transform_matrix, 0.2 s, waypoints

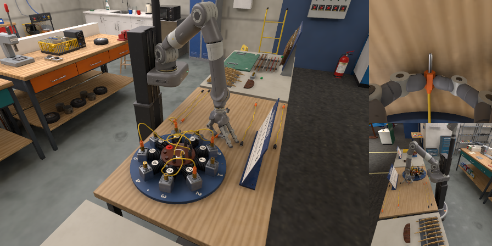R 450 -213 846, 3 -1 -100, 88 -47 4, 10, tips 0 -19 157, 30 115 165, 0 14 160, -30 115 166. Base. Camera 571 -1275 1644, -25 79 -56, 96 29 0
matrix: 0.468 0.883 0.035 0.450 0.884 -0.468 -0.014 -0.213 0.004 0.037 -0.999 0.846; gripper: 0.010; thumb: 0.000 -0.019 0.157; index: 0.030 0.115 0.165; middle: 0.000 0.014 0.160; ring: -0.030 0.115 0.166
base: 0.000 0.000 0.000

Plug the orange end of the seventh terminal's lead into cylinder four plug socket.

matrix: 0.468 0.883 0.034 0.450 0.884 -0.468 -0.014 -0.213 0.004 0.036 -0.999 0.870; gripper: 0.000; thumb: 0.000 -0.016 0.156; index: 0.030 0.118 0.164; middle: 0.000 0.010 0.159; ring: -0.030 0.117 0.164
